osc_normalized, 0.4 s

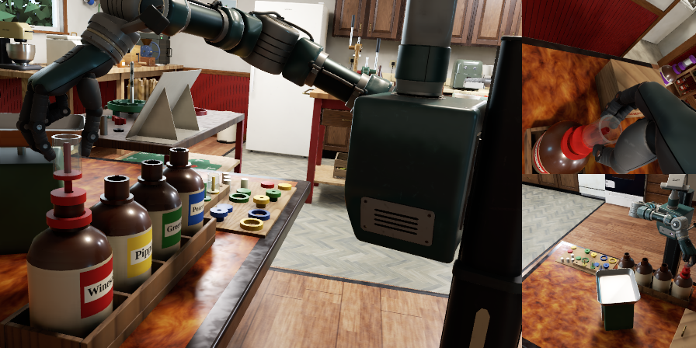R 421 348 1054, -2 0 -100, 36 93 0, 29, tips 16 24 124, 23 70 125, 6 67 125, -10 43 56, -22 42 51. Base. Camera -111 764 1202, 47 -84 -25, -86 -50 7

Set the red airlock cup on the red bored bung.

[0.002, 0.002, -0.104, 0.000, 0.000, 0.000, 0.71, 0.000, 0.000, 0.000, 0.000, 0.000, 0.000, 0.003, 0.008, 0.004, 0.000, 0.000, 0.000, 0.000, 0.000, 0.000, 0.000, 0.000, 0.000]
